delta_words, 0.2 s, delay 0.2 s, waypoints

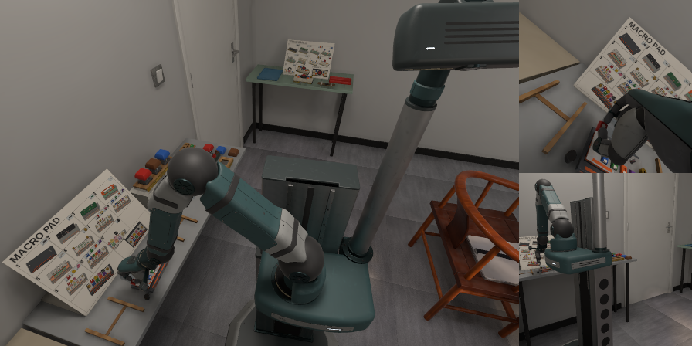R -415 867 442, -11 99 -6, -95 -9 28, 4, tips 18 33 107, 18 60 108, 6 44 63. Base. Camera 1691, 0 65 76, 100 -1 0

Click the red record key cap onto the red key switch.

R down 5 away 10 tipaway 0 close 4t501508496i501493497m500500500
